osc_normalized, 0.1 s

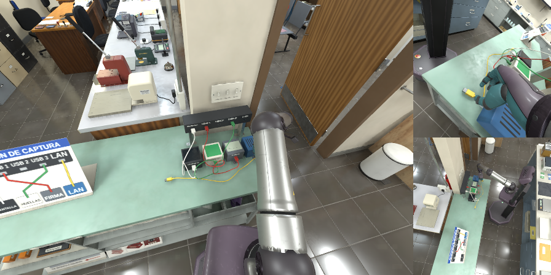R 554 -46 912, -8 -7 -99, -64 77 0, 13, tips 15 27 124, 15 67 126, 6 44 74, -10 40 66, -21 39 59. Base. Camera 19 166 1685, 63 10 -77, 16 -99 0

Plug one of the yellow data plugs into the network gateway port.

[-0.003, -0.010, -0.067, 0.000, -0.011, -0.029, 0.73, 0.000, 0.000, 0.000, 0.000, 0.000, 0.000, 0.000, 0.000, 0.000, 0.000, 0.000, 0.000, 0.000, 0.000, 0.000, 0.000, 0.000, 0.000]
